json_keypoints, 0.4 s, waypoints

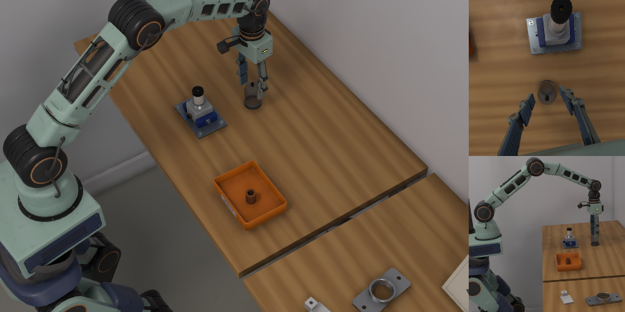R 643 -10 75, -1 0 -100, 1 100 0, 62. Camera -272 -1069 1499, 39 49 -78, 76 -65 -3
{"arm": {"points": [644.4, -9.8, 194.9, 642.5, -50.6, 74.9, 643.2, 30.9, 74.8]}}

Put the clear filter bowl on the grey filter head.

{"arm": {"points": [644.6, -9.6, 169.1, 643.1, -51.0, 49.2, 644.2, 31.6, 49.1]}}
